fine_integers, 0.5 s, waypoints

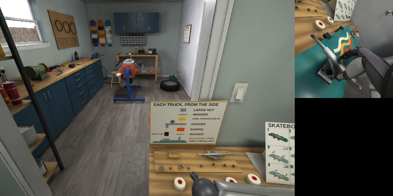R 367 -256 117, 1 -1 -100, -1 -100 1, 56, tips 13 5 105, 20 74 105, 5 74 105, -9 36 47. Base. Head 0 25. Camera 143 -2 674, 90 0 -43, 0 -100 0
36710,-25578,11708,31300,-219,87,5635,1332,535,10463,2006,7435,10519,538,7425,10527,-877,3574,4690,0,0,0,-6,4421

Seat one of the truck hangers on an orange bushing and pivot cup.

36695,-25581,10083,31299,-211,99,4175,1456,2650,10260,1900,6267,10543,507,6421,10411,-875,3578,4683,-4,6,0,-6,4421
